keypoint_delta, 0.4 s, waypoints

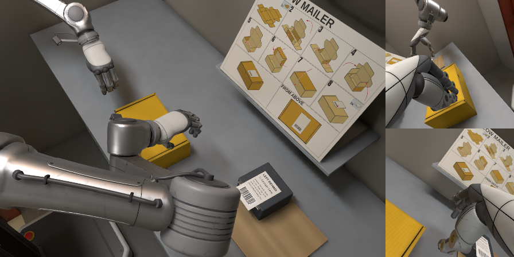R -47 794 549, 21 96 20, 77 -28 57, 70, tips 12 11 134, 25 115 134, 6 80 135, -11 81 131. L -294 815 748, 11 97 -22, -55 24 80, 0, tips 18 -45 133, 25 -55 135, 7 -55 135, -11 -55 131. Base. Camera 1772, -1 81 58, 100 2 0

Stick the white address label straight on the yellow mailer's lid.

R521516404571486552545450512t501508500i500500500m500497501r500502500 L532487535479501502481503502t500497499i499502499m500500500r500500500 B500500500
